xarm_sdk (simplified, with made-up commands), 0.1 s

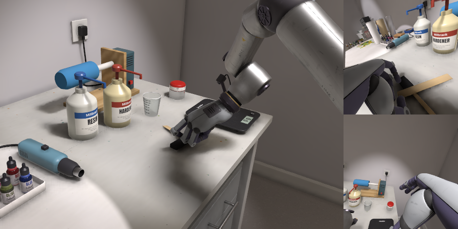R 517 -108 387, 32 41 -86, 95 -7 32, 106, tips 16 -12 136, 28 115 137, 6 116 138, -18 116 134. L 566 175 16, 32 3 -95, -8 -100 -5, 11, tips 17 -28 113, 25 -75 114, 5 -36 98, -11 -31 88. Camera -31 758 493, 69 -59 -43, -63 -78 6
right.set_servo_cartesian([516.9, -108.0, 386.6, 159.7, -24.1, 94.2])
right.set_gripper_position(850)
right.move_thumb(16.4, -12.1, 135.7)
right.move_index(28.4, 114.7, 137.3)
right.move_middle(5.5, 115.8, 137.9)
right.move_ring(-17.6, 115.8, 133.9)
left.set_servo_cartesian([565.5, 175.3, 16.5, -176.8, -18.8, -5.4])
left.set_gripper_position(91)
left.move_thumb(17.0, -27.7, 113.0)
left.move_index(25.3, -74.7, 114.0)
left.move_middle(5.5, -36.2, 98.4)
left.move_ring(-10.9, -30.6, 88.2)

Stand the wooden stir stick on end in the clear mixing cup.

right.set_servo_cartesian([516.8, -108.1, 386.6, 159.7, -24.1, 94.2])
left.set_servo_cartesian([566.9, 174.8, 5.5, -176.8, -19.0, -5.5])
left.set_gripper_position(95)
left.move_thumb(17.1, -27.5, 112.8)
left.move_index(25.5, -74.3, 114.5)
left.move_middle(5.5, -36.8, 98.7)
left.move_ring(-10.9, -30.2, 88.5)
